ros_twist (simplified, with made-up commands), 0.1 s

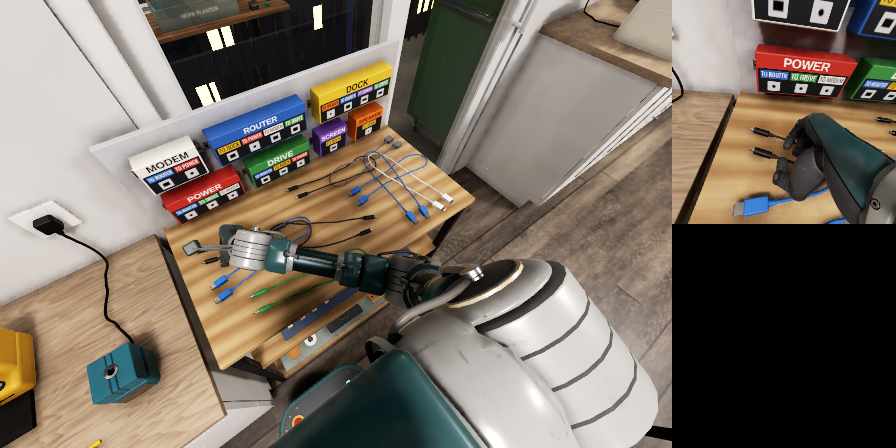R 538 23 18, 14 45 -88, 95 -33 -1, 5, tips 17 33 107, 18 62 108, 6 44 74, -10 40 66, -22 39 60. Base. Head -34 57. Camera 110 -42 663, 44 -30 -84, -57 -83 0

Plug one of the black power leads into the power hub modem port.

twist: {linear: {x: 0.010, y: 0.024, z: -0.008}, angular: {x: 0.00, y: 0.00, z: 0.00}}
gripper: {position: 0.006}
thumb: {thumb_x: 0.000, thumb_y: 0.000, thumb_z: 0.000}
index: {index_x: 0.000, index_y: 0.000, index_z: 0.000}
middle: {middle_x: 0.000, middle_y: 0.000, middle_z: 0.000}
ring: {ring_x: 0.000, ring_y: 0.000, ring_z: 0.000}
little: {little_x: 0.000, little_y: 0.000, little_z: 0.000}
cmd_vel: {linear: {x: 0.000, y: 0.000}, angular: {z: 0.00}}
head: {pan: 0.00, tilt: 0.00}
